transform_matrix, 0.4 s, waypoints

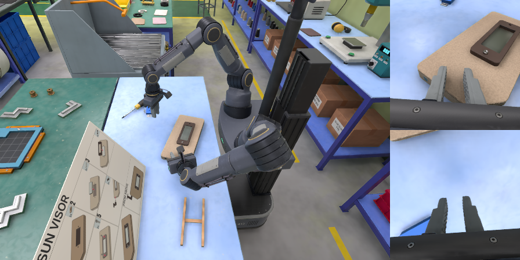R 516 -62 70, -1 0 -100, 45 89 0, 21. L 420 183 36, 25 -87 -42, -96 -28 0, 24. Camera 415 802 787, -9 -71 -70, -100 9 4
right matrix: -0.892 0.451 -0.005 0.516 0.451 0.892 -0.002 -0.062 0.004 -0.004 -1.000 0.070; gripper: 0.021
left matrix: 0.120 -0.960 0.254 0.420 -0.402 -0.280 -0.871 0.183 0.908 0.002 -0.420 0.036; gripper: 0.024

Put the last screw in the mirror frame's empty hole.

right matrix: -0.926 -0.378 -0.001 0.564 -0.378 0.926 -0.003 -0.127 0.002 -0.002 -1.000 0.063
left matrix: 0.123 -0.962 0.245 0.420 -0.413 -0.274 -0.868 0.183 0.902 0.005 -0.431 0.034; gripper: 0.025
